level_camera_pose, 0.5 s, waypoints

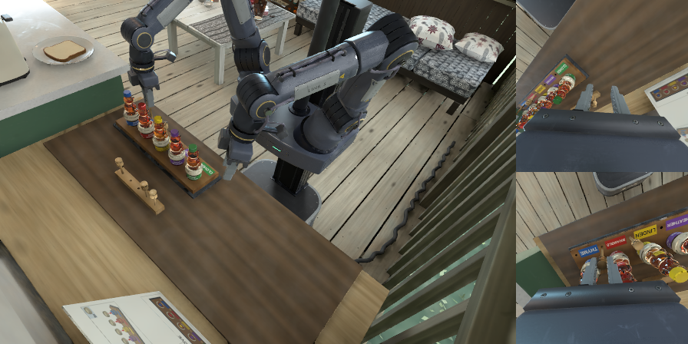R -274 656 830, 0 100 1, 56 0 -83, 18. L 1 577 498, -20 98 -2, 7 0 -100, 34. Base. Camera 1577, 10 75 65, 99 -13 0
R432664457500600501556500417018 L500644375480598498507500400034 B500500500

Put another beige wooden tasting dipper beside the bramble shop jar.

R432668458500600500556500417012
